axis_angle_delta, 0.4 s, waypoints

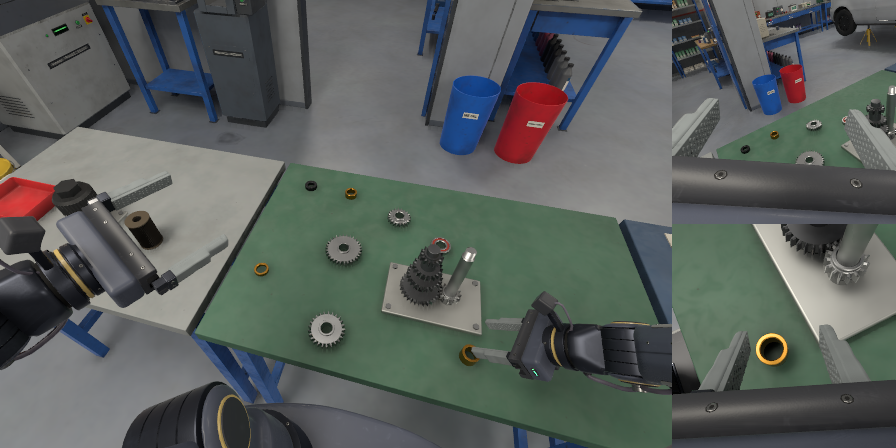R 365 -196 79, 25 61 -75, 92 -38 0, 60. L 277 278 393, 89 -45 -7, -45 -84 -30, 110. Base. Camera 46 20 700, 64 17 -75, 26 -97 0

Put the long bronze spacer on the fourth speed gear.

right position: -1.9 -0.4 -1.1; rotation: -0.24 0.07 -0.97 4.2
left position: 0.0 0.0 0.0
base: 0.0 0.0 0.0
